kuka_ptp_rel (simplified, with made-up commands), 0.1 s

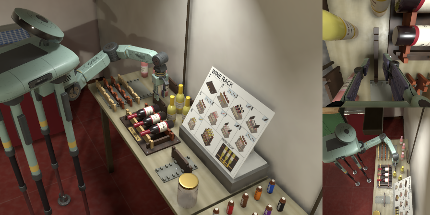R joints -4 105 80 92 75 99 21, 609 -363 103, 0 0 -100, -93 36 0, 35. Torso joints 607. Base. Camera -630 -1403 1238, 61 51 -60, 65 -76 1

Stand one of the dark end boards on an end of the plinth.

PTP_REL {A1 -0.21, A2 -0.86, A3 0.87, A4 0.78, A5 0.84, A6 -0.96, A7 -0.23}
GRIP(21.9)
